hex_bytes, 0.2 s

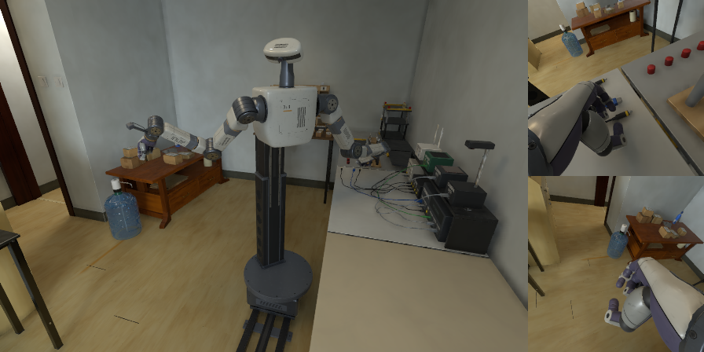R -620 433 1251, -28 94 -18, -54 0 84, 11, tips 17 28 106, 17 66 108, 7 43 74, -10 40 66, -21 39 59. L 711 678 1784, 15 92 37, 92 0 -38, 12, tips 17 -28 106, 18 -66 108, 6 -43 74, -10 -40 66, -21 -40 60. Base. Camera 719, 0 39 92, 100 1 0

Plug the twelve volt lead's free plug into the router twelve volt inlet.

800800800800800800E108008008008008008008008008008008008008008008007FD7FB80A8047FA7F7E09800800800800800800800800800800800800800800800800800800
